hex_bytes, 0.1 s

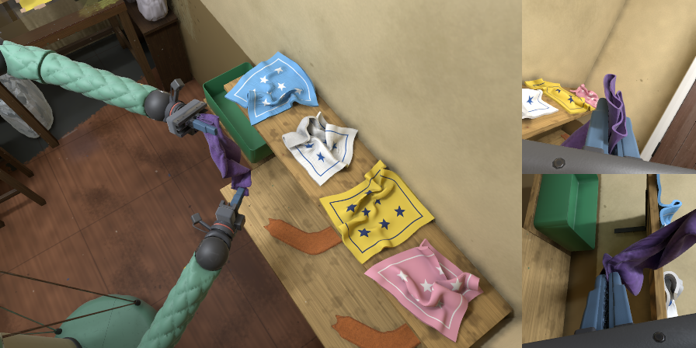R -79 1034 436, 33 21 92, -3 -97 23, 3. L -134 823 527, 81 -24 -54, -59 -25 -77, 4. Base. Camera 2079, -2 90 43, 100 2 0

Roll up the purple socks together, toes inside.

8187F980E7EB7F67DCFFF82882C8397AB813871F69800800800
